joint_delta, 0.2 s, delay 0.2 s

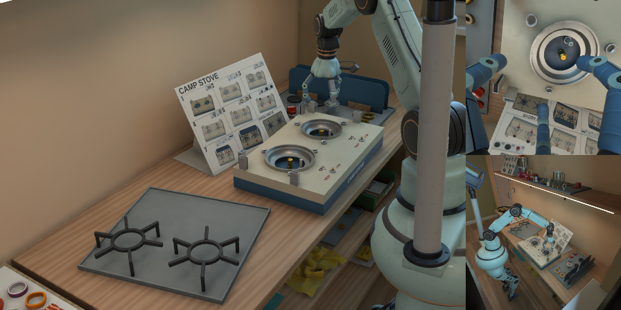R joints 41 39 82 4 55 -122, 440 -379 990, 0 0 -100, 20 98 0, 94, tips 0 -59 147, 47 27 147, -45 26 147. Torso joints 309. Base. Camera -261 1114 1714, 51 -70 -49, -82 -57 -4

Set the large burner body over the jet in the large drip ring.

R501501499500501499480t500513500i490495500m508495500 B500485500
